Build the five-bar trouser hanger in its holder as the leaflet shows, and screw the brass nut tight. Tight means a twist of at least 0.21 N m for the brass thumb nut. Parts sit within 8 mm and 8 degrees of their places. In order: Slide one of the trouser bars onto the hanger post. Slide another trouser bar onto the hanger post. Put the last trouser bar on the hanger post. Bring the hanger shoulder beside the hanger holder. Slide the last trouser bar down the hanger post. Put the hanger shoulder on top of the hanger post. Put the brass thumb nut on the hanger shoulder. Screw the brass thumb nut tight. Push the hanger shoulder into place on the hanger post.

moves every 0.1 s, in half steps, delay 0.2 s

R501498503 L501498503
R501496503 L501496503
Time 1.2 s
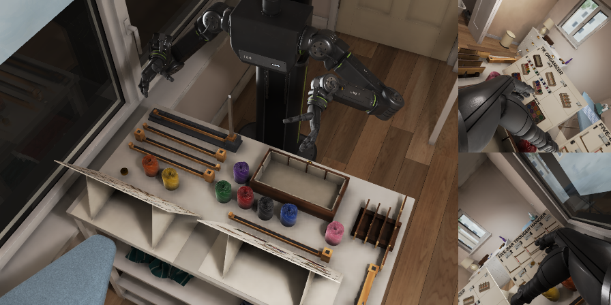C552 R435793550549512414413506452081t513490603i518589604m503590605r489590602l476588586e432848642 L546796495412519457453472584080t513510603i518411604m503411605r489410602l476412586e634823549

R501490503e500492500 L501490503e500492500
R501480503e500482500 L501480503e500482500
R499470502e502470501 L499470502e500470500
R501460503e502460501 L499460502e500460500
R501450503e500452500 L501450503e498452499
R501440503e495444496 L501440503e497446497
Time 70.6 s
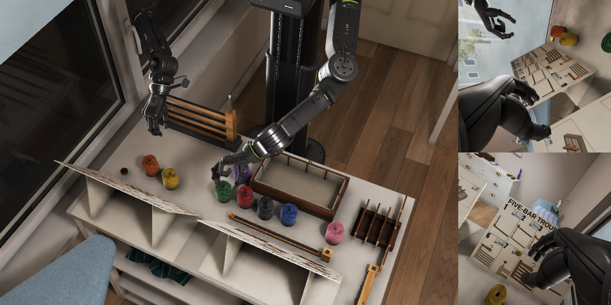C552 R441797504511597478451486414027t513520605i520560605m505559605r492534556l482533550e427738605 L492799452469574441589500454043t513489605i520433605m505433605r492466556l482467550e577752517

B502520500
B503528500
B504535501
B505542501
B505548501
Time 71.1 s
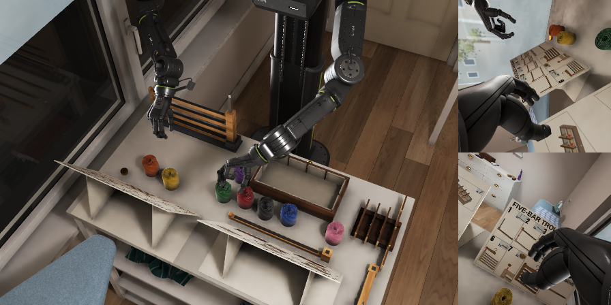C552 R449797499511597477451486414027t513520605i520560605m505559605r492534556l482533550e437738598 L500799447469574441589500454043t513489605i520433605m505433605r492466556l482467550e587752511

B505553500
R503498503 B506557500
B507561501
L506498502 B507564501
B506565501
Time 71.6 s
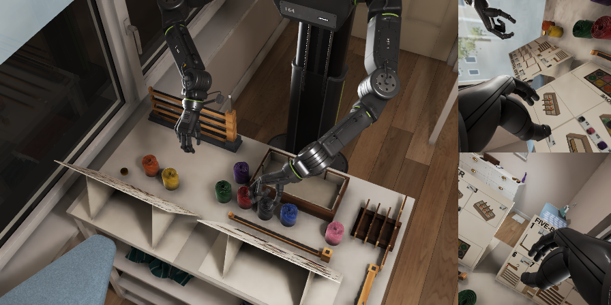C552 R473797483511597477451486414027t513520605i520560605m505559605r492534556l482533550e462738581 L524799430469574441589500454043t513489605i520433605m505433605r492466556l482467550e613752494

B506566501
B507565501
B507564500
B507561500
B506558501
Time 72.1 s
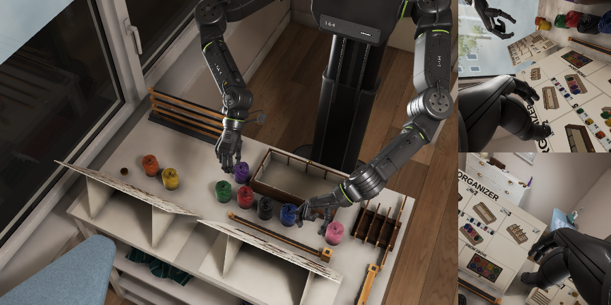C552 R504797462511597478451486414027t513520605i520560605m505559605r492534556l482533550e492738561 L556799410469574441589500454043t513489605i520433605m505433605r492466556l482467550e643752474

B505553501
B505548501
B505542500
B504536500
B503528500
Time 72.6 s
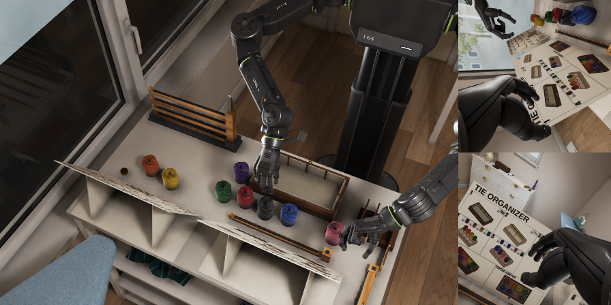C552 R530797445511597478451486414027t513520605i520560605m505559605r492534556l482533550e516738545 L581799393469574441589500455043t513489605i520433605m505433605r492466556l482467550e667752458

B502520501
B501512500
hold
hold
hold
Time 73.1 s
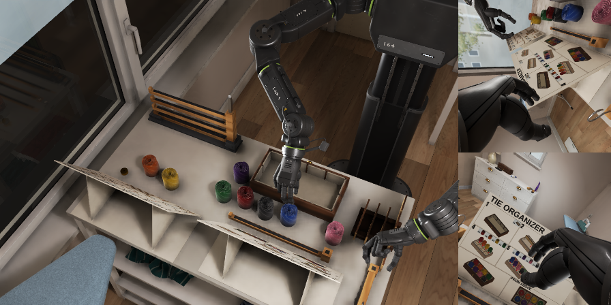C552 R540797438511597478451486414027t513520605i520560605m505559605r492534556l482533550e524738540 L591799387469574441589500454043t513489605i520433605m505433605r492466556l482467550e675752453

hold
hold
hold
hold
hold
